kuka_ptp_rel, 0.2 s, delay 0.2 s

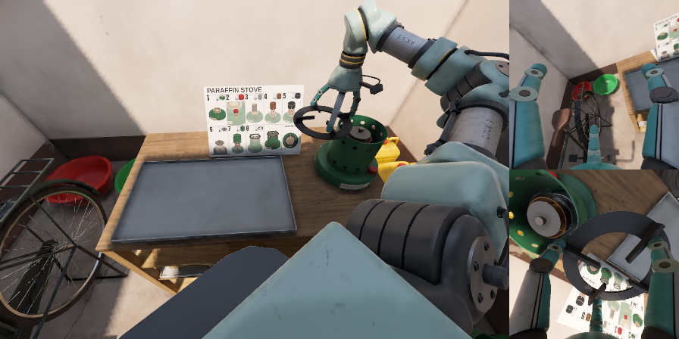R joints 135 85 -125 89 -134 127 78, 364 -602 1149, -2 -4 -100, 50 87 -4, 138, tips 0 -57 154, 72 49 145, -71 49 145. L joints 81 81 -39 129 -116 71 -76, 474 309 1393, 86 -38 -35, -39 -92 5, 142, tips 0 82 147, 71 -41 147, -71 -41 147. Torso joints 482. Base. Head -38 49. Camera 86 -50 1515, 52 -41 -75, -62 -78 0

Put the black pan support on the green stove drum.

R: PTP_REL {A1 0.31, A2 1.28, A3 1.70, A4 -7.69, A5 -5.02, A6 1.83, A7 -9.45}
R: GRIP(122.9)
